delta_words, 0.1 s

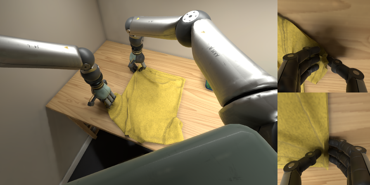R -6 578 595, 2 100 7, -93 0 36, 14, tips 0 -14 142, 23 20 145, 0 17 145, -23 18 145. L -180 580 338, 6 100 -3, -93 6 37, 12, tips 0 13 141, 23 -17 145, 0 -16 145, -23 -17 145. Base. Head -18 55. Camera 596, 0 82 57, 100 0 0

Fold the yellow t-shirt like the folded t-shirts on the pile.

R right 4 down 4 near 2 tipright 1 close 7t500504500i500495500m500497500r500497500 L right 3 down 2 near 1 tipaway 0 close 5t500498500i500502500m500502500r500502500 B500500500
